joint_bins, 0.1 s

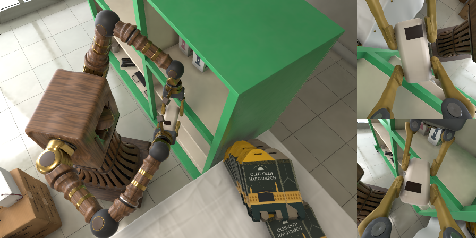R joints 99 37 101 104 -57 -52 152, 436 20 103, -1 83 -56, 100 1 0, 59. L joints 163 1 15 99 16 -58 100, 436 86 99, 2 -34 -94, -100 -8 1, 64. Torso joints 127. Camera 552 -466 1076, -7 47 -88, 98 19 2

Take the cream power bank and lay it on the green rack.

128 128 128 128 128 128 128 121 128 128 128 128 128 128 128 231 128
